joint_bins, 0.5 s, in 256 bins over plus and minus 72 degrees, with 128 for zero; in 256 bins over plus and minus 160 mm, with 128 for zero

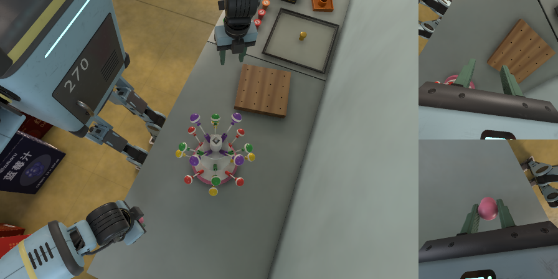R joints 93 72 -110 125 68 -68 -5, 324 -339 867, 1 0 -100, -89 45 -1, 34. L joints 107 51 -96 115 91 -86 6, 417 231 1011, -1 0 -100, 85 53 -1, 50. Torso joints 492. Base. Camera 532 -232 1609, -13 29 -95, 93 37 -1

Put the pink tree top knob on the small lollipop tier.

149 119 140 139 152 106 141 56 129 128 128 128 128 128 128 117 127 128 128 128
